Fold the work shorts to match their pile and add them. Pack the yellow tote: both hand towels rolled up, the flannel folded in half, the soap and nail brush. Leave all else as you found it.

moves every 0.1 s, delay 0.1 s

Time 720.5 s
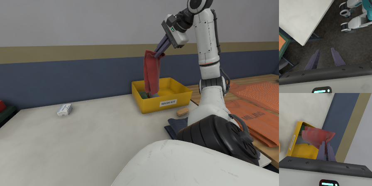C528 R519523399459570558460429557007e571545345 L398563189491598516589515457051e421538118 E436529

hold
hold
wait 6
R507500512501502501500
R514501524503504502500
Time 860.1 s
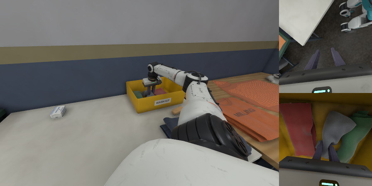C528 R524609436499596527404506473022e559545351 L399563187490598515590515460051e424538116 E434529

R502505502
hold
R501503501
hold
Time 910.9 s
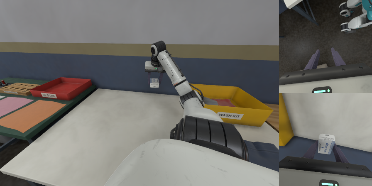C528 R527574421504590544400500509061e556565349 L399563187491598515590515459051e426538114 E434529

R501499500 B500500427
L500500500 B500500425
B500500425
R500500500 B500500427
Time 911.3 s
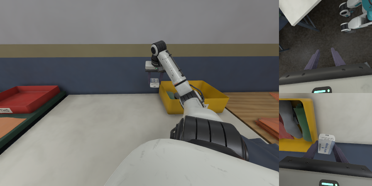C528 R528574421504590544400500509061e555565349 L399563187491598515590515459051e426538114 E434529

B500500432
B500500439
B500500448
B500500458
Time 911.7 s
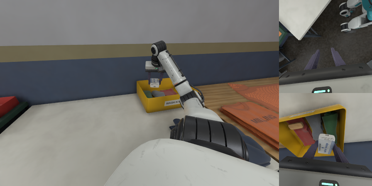C528 R528574421504590544400500509061e557565349 L399563187491598515590515459051e425538114 E434529

R499499500 L500500499 B500500470
R498499500 B500500483
R497499500 L500500498
hold
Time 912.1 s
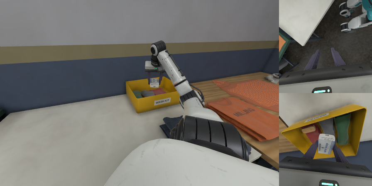C528 R527574421504590544400500509061e559565348 L399563187491598515590515459051e423538116 E434529

hold
hold
hold
R510501513500499500500e505493500
R521503526500498500500e507490500
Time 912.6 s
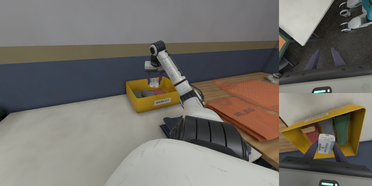C528 R527574421504590544400500509061e559564348 L399563186490598515590515460051e424538116 E434529

R525504532
R525503532501498500500
R524502532501498500500
R523504531502498500500
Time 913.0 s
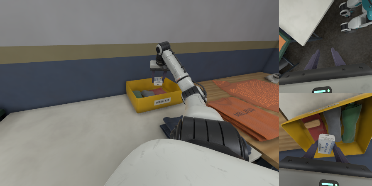C528 R537576433503590543400500506061e561559349 L399562186491598515590515459051e423538116 E434529

R518513524502498500500
R512523517
R508527515501499499500
R507528514500498499500
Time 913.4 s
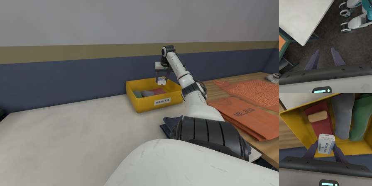C528 R545582444501590544400499504061e560557350 L399562186490598516590515460051e423538116 E434529

R507527513
R508526513
R505525509501499500500
R501523505
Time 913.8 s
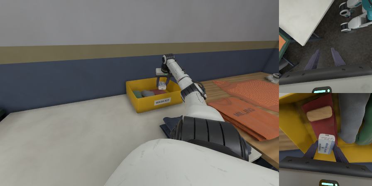C528 R548594449501590544400500502061e560557350 L399562186490598515590515460051e423538116 E434529

R500522503
R500521503
R500518502
R500513500
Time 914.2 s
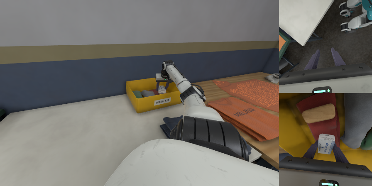C528 R548604451501590545400500501061e559561349 L399562186490598515590515460051e423538116 E434529

R500511500
R500510500
R499506500
hold
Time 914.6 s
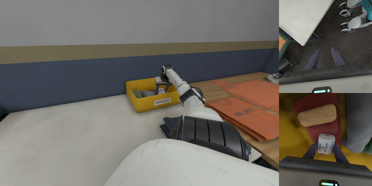C528 R548609451501589545400500501061e559563348 L399562186490598515590515459051e423538116 E434529

hold
hold
R500502499499500501508
hold
R500502500499500500515
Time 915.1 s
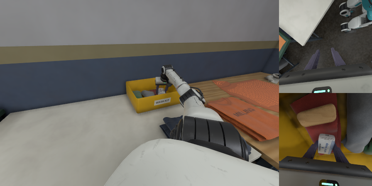C528 R548609452501589545400500501061e559563349 L399563186490598515590515459051e423538116 E434529

R500502500500500500504
R500502500500500500509
hold
hold
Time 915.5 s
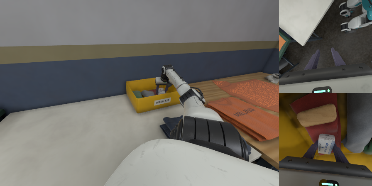C528 R548609452501589545400500501061e559563349 L399563186490598515590515460051e423538116 E434529

hold
hold
hold
R500499500500500500506
hold
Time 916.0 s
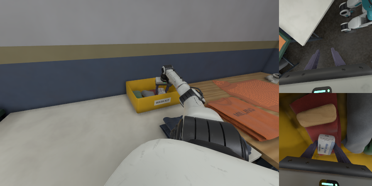C528 R548610452501590545400500501070e559563348 L399562186490598515590515460051e423538116 E434529

hold
hold
R500494498
R500484495
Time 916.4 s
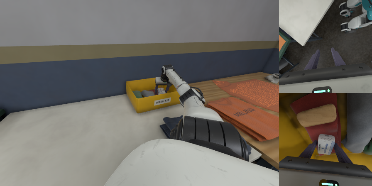C528 R548609451501590544400500501076e559563348 L399562186490598515590515460051e423538116 E434529

R500477494
R500475494
R498474492
R497472488500501500500
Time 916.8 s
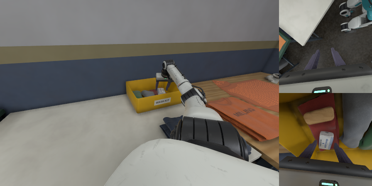C528 R548600449500589545400500501076e561562348 L399562186490598515590515460051e423538116 E434529

R496470486501502500500
R495470486501502500500
R495470486501501500500
R495470486501501500500
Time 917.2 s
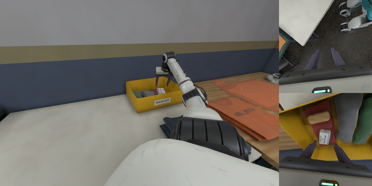C528 R546586443501589546400500503076e562563348 L399562186490598515590515460051e423538116 E434529

R493471483502501500517
R491471478503501500500
R490472473504501499535e504506496
R488472472505501500500e508502495
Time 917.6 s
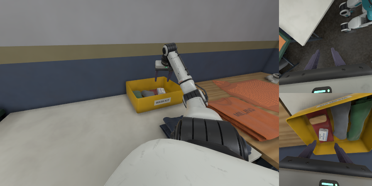C528 R543573434502586550400500505091e562563347 L399562186490598515590515459051e423538116 E434529

R488473473505501500526e508499496
R488473473505501500500e507495498
R491479479504501500500e505495499
R495490490e503495500
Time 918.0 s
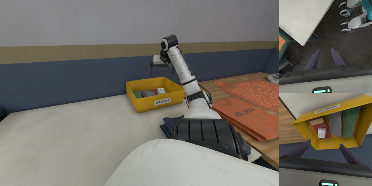C528 R538561423504581558400500506128e565564345 L399563186491598515590515459051e424538116 E434529

hold
hold
R500500500
R499499490501499500500 L500500500500500500519
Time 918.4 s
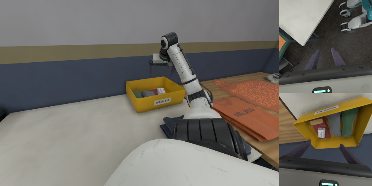C528 R537560421504581558400500507128e566563345 L399563186490598515590515460051e423538116 E434529

R496499474504499500500e514508489
R495499463506499500500e525506482 L500500500500500500538
R495499459506498499500e528502480
R495499460506498500500e526500480 L500500500500500500528
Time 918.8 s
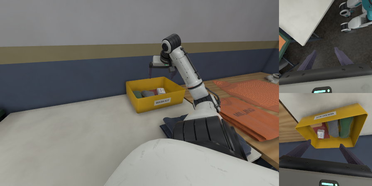C528 R535560410503577564400500505128e572565341 L399563186490598515590515459089e423538116 E434529

R494499460506498500500e523498481 L500500500
R494499459505498500500e521496482 L500500500500500500519
R494500459505498500500e520494482
R496500468504499500500e515495486
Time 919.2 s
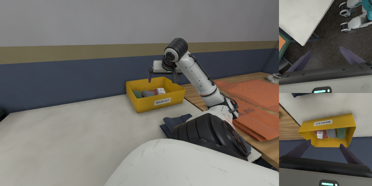C528 R533559392502570571400500502128e582565332 L399563186491598515590515459128e423538116 E434529

R498500485
R499501497 L500500500
hold
hold
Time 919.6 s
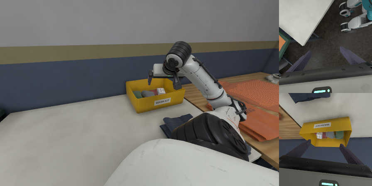C528 R532559386501568573400500502128e586564328 L399563186491598515590515459128e423538116 E434529

hold
hold
R499499500
L501500499
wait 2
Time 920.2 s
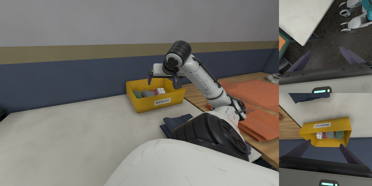C528 R532559386501568573400500502128e586564329 L399563186491598515590515459128e424538116 E434529

hold
hold
hold
hold
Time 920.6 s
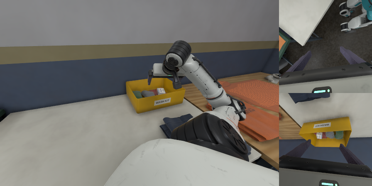C528 R532559386501568573400500502128e586564329 L400563186491598515590515459128e424538116 E434529

hold
hold
hold
hold
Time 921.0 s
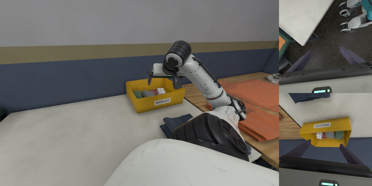C528 R532559386501568573400500502128e586564329 L399563186491598515590515459128e424538116 E434529

done
